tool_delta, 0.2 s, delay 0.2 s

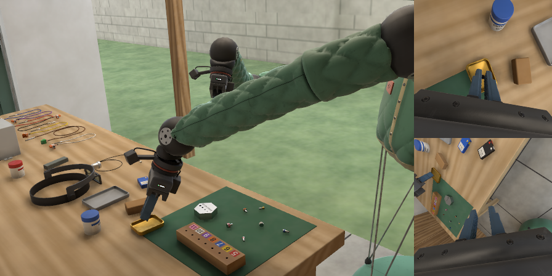R -7 419 1248, -21 86 -47, 2 48 88, 24. L -180 529 909, -45 89 -3, -7 0 100, 7. Camera 568, -2 36 93, 100 7 0

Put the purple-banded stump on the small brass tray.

R500500499 L496500508500500500497
